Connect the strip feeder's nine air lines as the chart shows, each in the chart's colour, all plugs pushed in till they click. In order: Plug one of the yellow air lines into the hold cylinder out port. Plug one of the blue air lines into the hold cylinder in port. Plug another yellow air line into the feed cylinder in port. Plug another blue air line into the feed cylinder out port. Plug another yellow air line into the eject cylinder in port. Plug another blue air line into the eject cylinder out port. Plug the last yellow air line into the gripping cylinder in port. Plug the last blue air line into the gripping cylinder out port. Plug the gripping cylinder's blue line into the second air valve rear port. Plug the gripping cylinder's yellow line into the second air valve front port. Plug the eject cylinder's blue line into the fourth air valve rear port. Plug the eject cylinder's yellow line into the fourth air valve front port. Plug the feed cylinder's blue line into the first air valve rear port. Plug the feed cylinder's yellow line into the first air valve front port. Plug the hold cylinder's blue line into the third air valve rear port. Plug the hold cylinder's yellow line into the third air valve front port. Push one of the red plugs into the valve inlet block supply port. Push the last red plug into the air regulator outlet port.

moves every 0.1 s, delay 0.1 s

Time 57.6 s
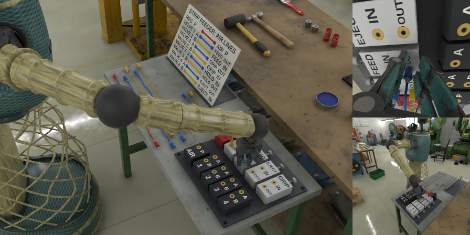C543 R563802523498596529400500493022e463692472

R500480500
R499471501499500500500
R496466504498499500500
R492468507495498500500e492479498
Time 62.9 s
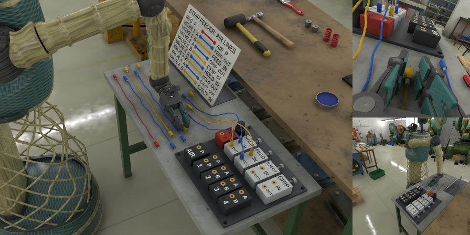C543 R509816582542529414410500456022e479684597

hold
hold
R500501500500500500500
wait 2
R500497500
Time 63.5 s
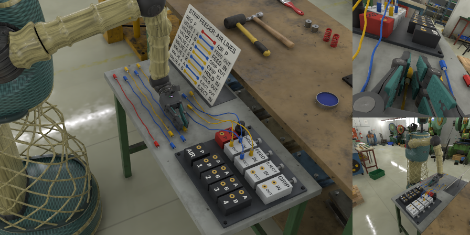C543 R509816582542529414410500456014e479684596

R500492500
R501482498502501501500e499480489
R502472496505501502500e499467478
R505464490510502503500e497453466
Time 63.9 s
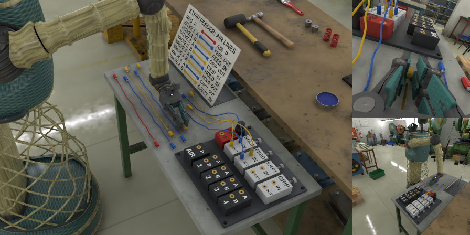C543 R509812582542530414410500456014e479680595

R508461485513503505500e496447452
R513464477515504506500e496450438
R518472470517504506500e496458428
R523483463518504507500e496470423
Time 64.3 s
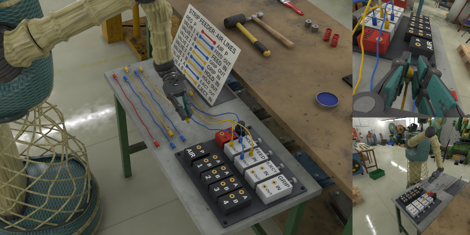C543 R513796576536548420409502460014e477659575

R527490458518504507500e495480419
R528495455518504506500e493489418
R528495455518504506500e490494419
R528496455518504506500e487500421
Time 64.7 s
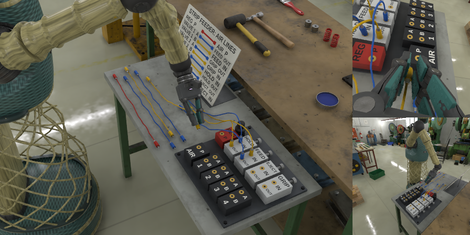C543 R524791559526570434406503466014e475649541

R528496455517504506500e484506423
R528497455518504506500e483512426
R528497455518504506500e482516430
R528497455518504505500e481522435
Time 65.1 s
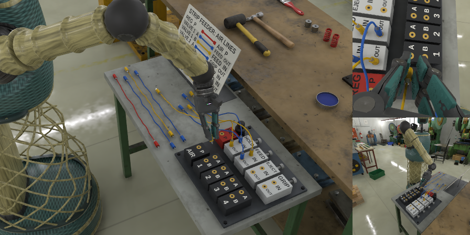C543 R536790539515588454404502473014e468652508

R528498456518504506500e482528441
R528498457518503506500e484532448
R529498458518504506500e487534456
R531500466518504505500e494536469
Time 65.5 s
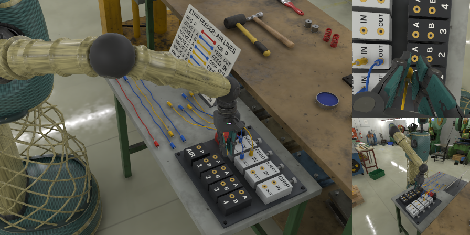C543 R548789520504598479402500479014e461663483

R534501476517504503500e502537482
R540503489517505502500e509538495
R543504500518506501500e516539505
R541508507516505501500
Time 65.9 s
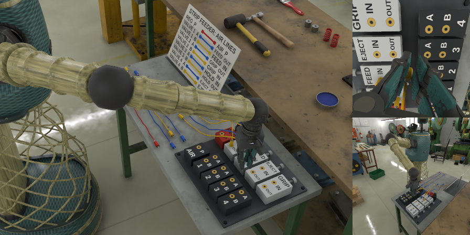C543 R563789508498600505401498486014e461679474

R535511509514504500500
R525513508509503499500
R515513507505502499500
R507511506
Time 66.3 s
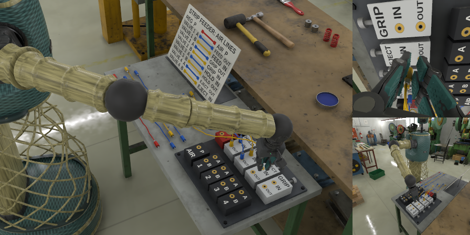C543 R579794510497597525400499492014e469694480

R502508503501501500500
hold
hold
hold
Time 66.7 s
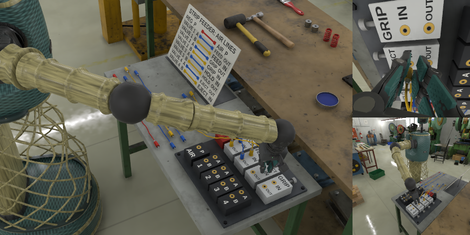C543 R581798511498596528400500493014e471698482

hold
hold
R499499501
R498499502
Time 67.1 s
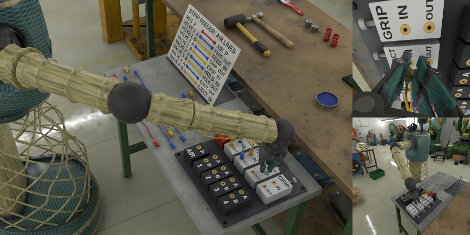C543 R581797511498596528400500493014e471698482

hold
hold
hold
hold
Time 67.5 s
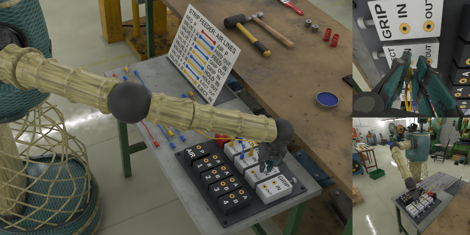C543 R580797511498596528400500493014e470697482

hold
hold
R501503501
R501507501
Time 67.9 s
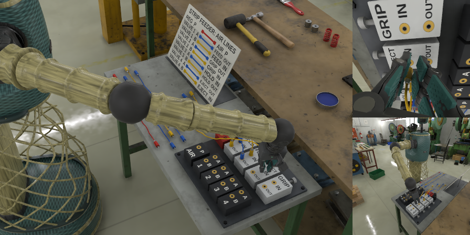C543 R580798511498596528400500493014e470697482

R501507501
R500506500
R499505500
R499505501
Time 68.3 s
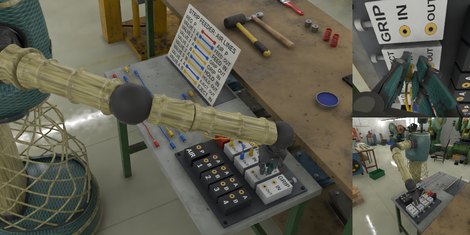C543 R581801511498596528400500493014e471699483

R500506500
R500507500
R500509500
R499511501
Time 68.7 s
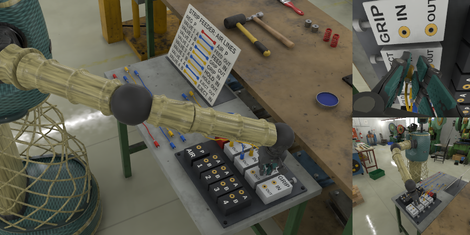C543 R581802511498596529400500493014e472700483

R499511501
hold
R500506500
hold
hold
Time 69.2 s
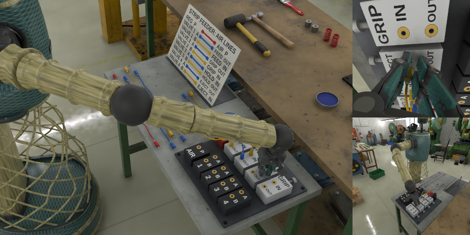C543 R581803511498596529400500493014e472701483

R500502500
R500499500499500500510
R500498500499500500508
hold
hold
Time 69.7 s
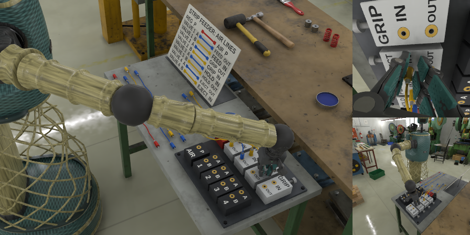C543 R581803511498596528400500493022e472701483

R499498500
R499495500
R500489501
R500479502e497492496
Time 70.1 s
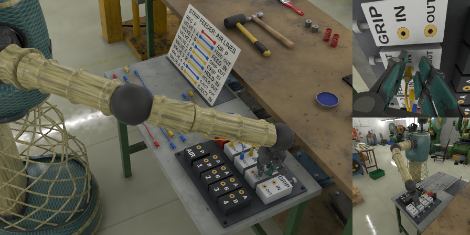C543 R580802511498596528400500493022e471700483

R499471502
R494467503498499499500
R489467507495498499500
R480473515491497499500
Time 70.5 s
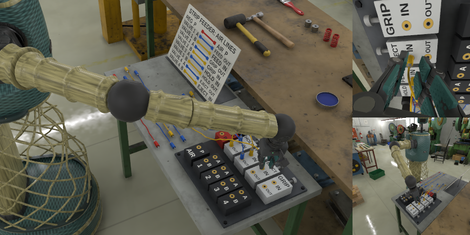C543 R580791512498596527400500492022e469693481

R472482522488496499500
R465490527485494499500e491462503
R461494529483494498500e493461509
R459496531482494498500e495460516
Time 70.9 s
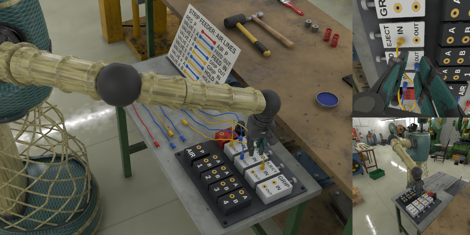C543 R569783520499599511401501486022e464677479

R458496532481493498500e499460524
R458497533481493498500e502461532
R458497533482494499500e504463539
R458498534482494499500e506466545
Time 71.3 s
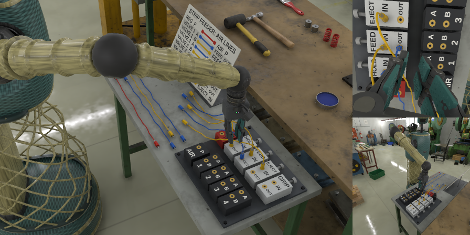C543 R551782534504599484403500477022e463660488

R458498534481493498500e507469550
R458500534481493498500
R460502533482494498500
R463506529483495496500
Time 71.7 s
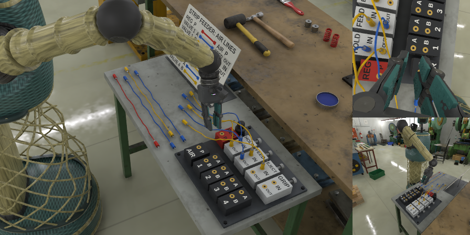C543 R533781548510591459406496467022e465646509

R466511526483495494500e511492565
R469516523483496493500e512501566
R473521520484497492500e513509569
R474523519484496490500e512516572
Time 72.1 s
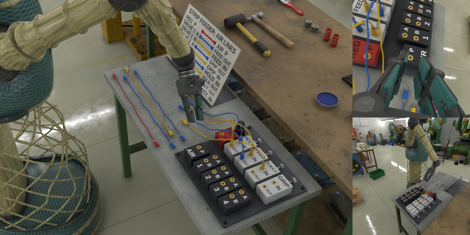C543 R518785559520577439408495462022e470642537

R474523519484496490500e511523571
R475524518485497490500e509530570
R479524517485497490500e507535568
R486525516485497492500e506540561
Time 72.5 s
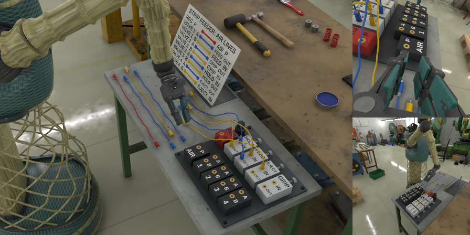C543 R507795567534556425409499458022e474651567

R494525514487498493500e505543552
R501523511489499494500e504541541
R506520509491500495500e503536530
R506514506494500497500e502526518
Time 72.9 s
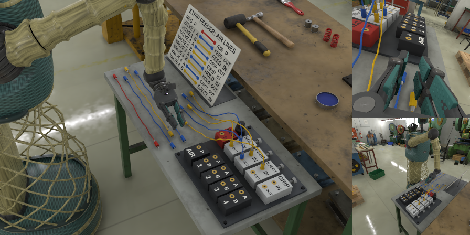C543 R504806573541536416410500456022e477668590

R504508503496500498500
R502503501
hold
hold
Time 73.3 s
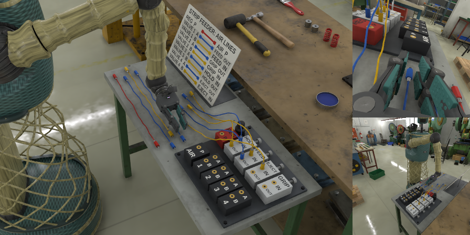C543 R506810574542529414410500456022e477676595

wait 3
R500500500
hold
hold
R502502495
R503503490
R503506487
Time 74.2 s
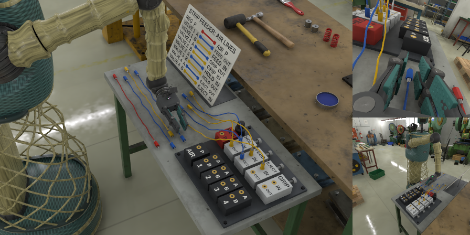C543 R507811573542529414410500456022e478676595

R503509488
R502509493
R501506498e503507497
R501503501
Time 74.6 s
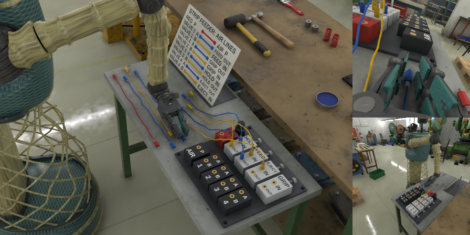C543 R508814569542529414410500456022e479679594

R501502501
R502501501
R502500501
R500500500
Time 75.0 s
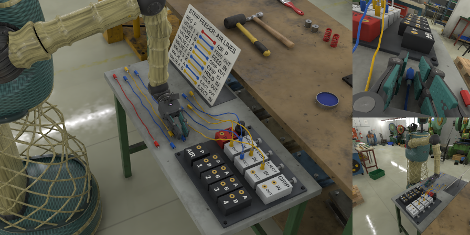C543 R508815569542529414410500456022e479680593

R498500499
R498501499
R498502500
R499502500
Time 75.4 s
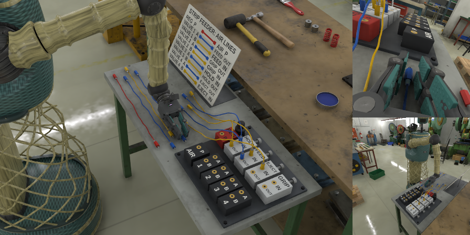C543 R508816569542529414410500456022e479681593

hold
R500501500500500500478
hold
hold
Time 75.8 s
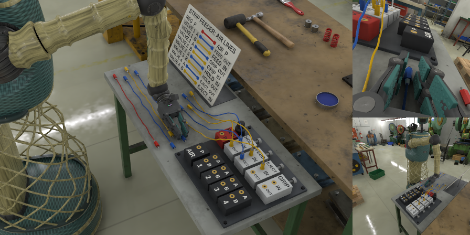C543 R508816569542529414410500456015e479681594

hold
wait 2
R500497500
R500492500501500500500
R501483498503501501500e498479489
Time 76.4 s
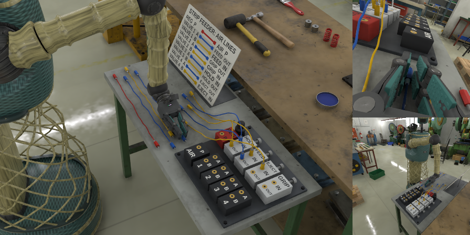C543 R508815569543529414410500456014e479681594

R501474495505501502500e497467480
R503465489509502503500e495453465
R505461484512503505500e493445451
R510465477515504506500e492447438
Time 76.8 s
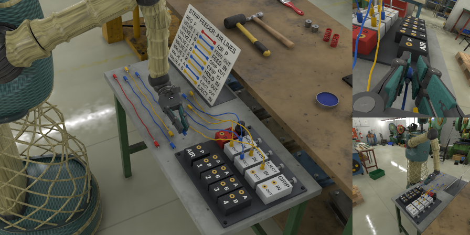C543 R509803566540539417410501457014e478667585

R515473471517504506500e491455429
R521482464518504507500e491466422
R524489460518504507500e491477419
R526493459518505506500e489486419
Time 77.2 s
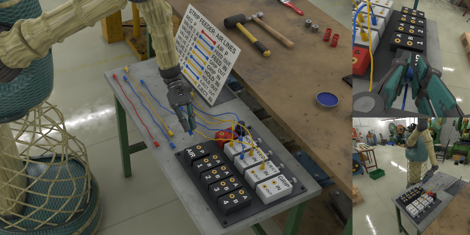C543 R516792553530562428407502463014e474648556

R527495459518505506500e487493420
R527495458518504506500e484499422
R526496457518504506500e482505424
R526496457518504506500e480511426
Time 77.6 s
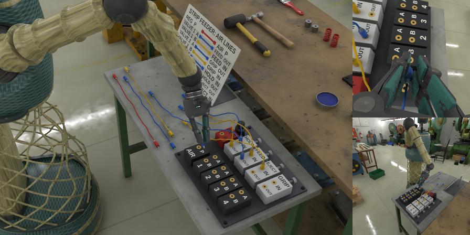C543 R527790535519582446404502471014e468644522

R525497458517504506500e480517430
R526497459517504506500e481523434
R526497460518504505500e482528440
R527498463518504505500e484533447
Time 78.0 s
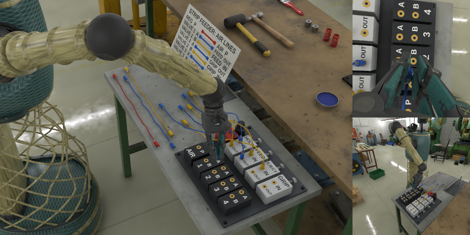C543 R539789516508595468403500477014e460651491

R528500469518504505500e489537458
R531501479518504504500e496537471
R533502489518505503500e503537482
R536503499518505502500e509537492
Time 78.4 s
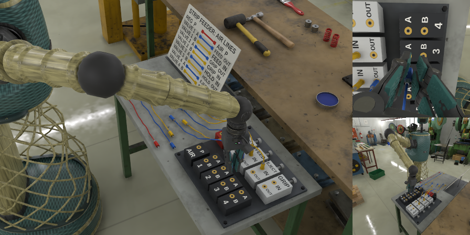C543 R552789504500600495401499484014e455667473

R536505505518505501500e513537499
R533508508516504501500e514536504
R528510508514504500500
R521513508510503500500
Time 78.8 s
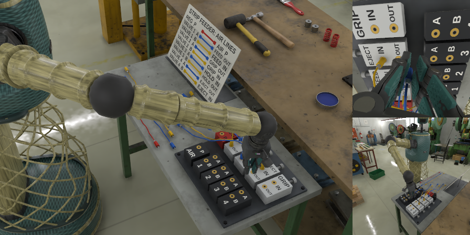C543 R567792505497598520400499490014e460683472

R512514506506502500500
R505511505
R501507503
hold
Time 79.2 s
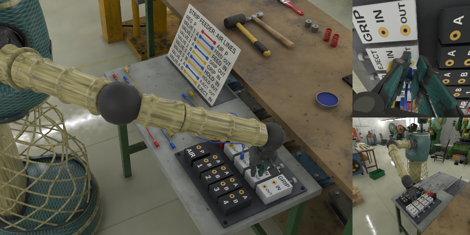C543 R572797506498596528400500493014e464691475

hold
hold
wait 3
R499499502
hold
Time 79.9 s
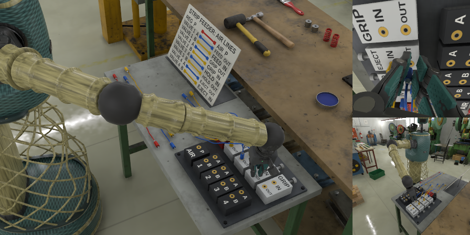C543 R572798507498596527400500493014e465692475

hold
hold
R499503501
R499507501
R499507501
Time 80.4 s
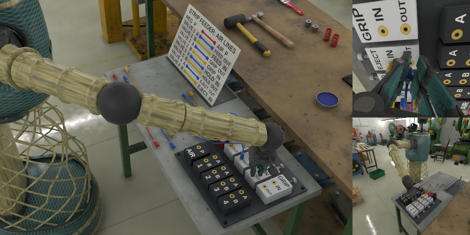C543 R572798507498596527400500493014e465692475

R500506500
R500505500
R500505500
R500506500
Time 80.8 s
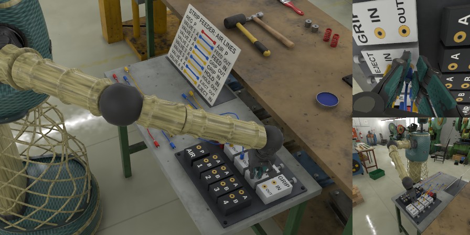C543 R571801507498596528400500493014e465693475

R500507500
R500509500
R500511500
R500511500
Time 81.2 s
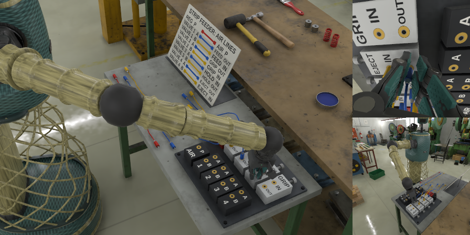C543 R571802507498596528400500493014e466694475

hold
hold
R500503500
R500499500499500500510
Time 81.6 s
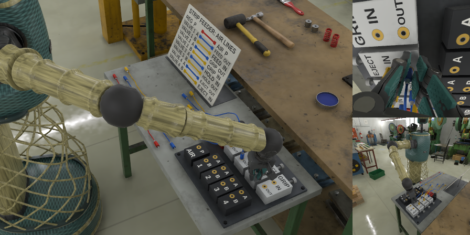C543 R571803507498596528400500493014e466695476

R500499500499500500508
hold
R499498501
hold
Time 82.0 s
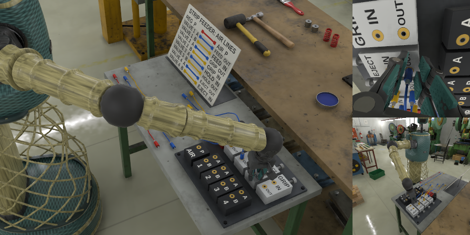C543 R572803507498596528400500493022e466694476

R500494500
R500489500
R499478501
R498469502
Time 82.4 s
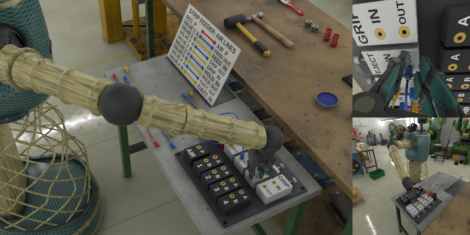C543 R571800507498596527400500493022e465693475

R494466504498499499500e492479494
R488468508495497499500e489476493
R479475516492495498500
R471483524488493497500
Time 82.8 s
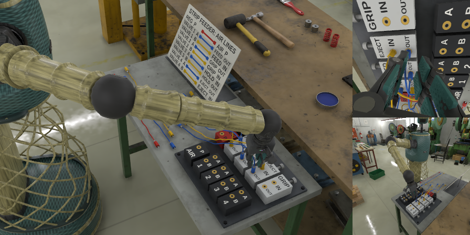C543 R568786509499597523401502490022e461684473

R464490529485491496500
R460493532484491496500
R458496532484490496500e494460516
R458496533484490496500e498461523
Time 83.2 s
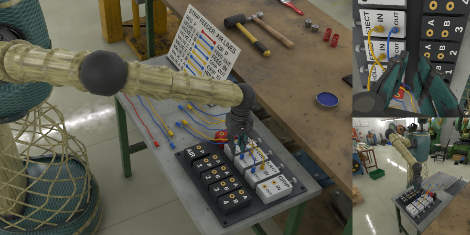C543 R552782522504600502403504477022e457667475

R458497534484490496500e501461532
R458497534483490496500e503460540
R458497535483490496500e505462547
R459497535484491496500e507465553
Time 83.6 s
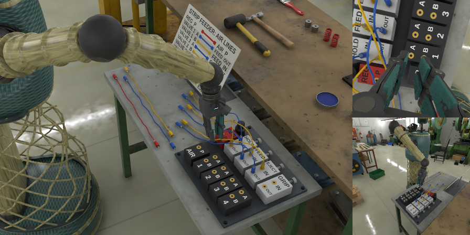C543 R534781537512597479408503461022e456650487

R459501534484492495500e509470559
R461503534483493495500e511476564
R463508532483495494500e515486570
R466512531484498493500e517495576
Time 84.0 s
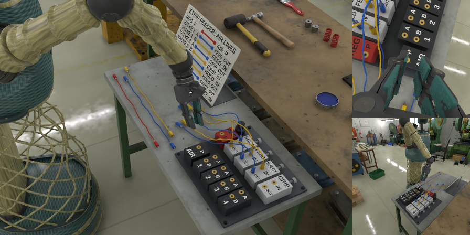C543 R517782551523588458413500450022e460636512

R469517530484500492500e519505581
R470520529483501491500e520516585
R471522529484502490500e518524585
R471522529484502490500e514531585
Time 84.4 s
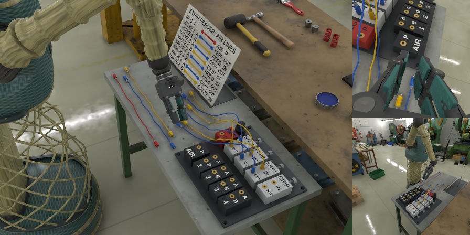C543 R503790564534571438413498451022e468638546

R473522527484502490500e510537582
R476523526484502490500e507543578
R483524524485502491500e504547569
R491525520486501492500e503548556
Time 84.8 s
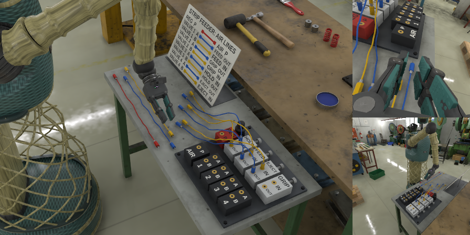C543 R492799575541549423412500453022e472653582

R500523515488500494500e507547532
R506520511491500495500e511542511
R507515506494500496500e509531504
R505509503496500498500
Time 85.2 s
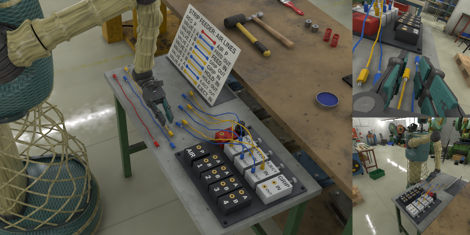C543 R493809581543532416411500454022e476673597

hold
hold
hold
hold
